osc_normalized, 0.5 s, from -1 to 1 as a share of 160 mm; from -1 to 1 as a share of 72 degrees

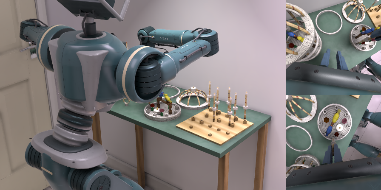R 374 64 132, 0 0 -100, -86 -50 0, 7. L 384 210 110, 43 -34 -84, -62 -79 0, 21. Base. Camera -906 -1119 864, 66 63 -41, 68 -73 -4

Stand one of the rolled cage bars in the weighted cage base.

[-0.001, 0.001, -0.053, 0.000, 0.000, 0.000, 0.87, 0.000, 0.000, 0.000, 0.000, 0.000, 0.000, 0.61, 0.000, 0.000, 0.000]
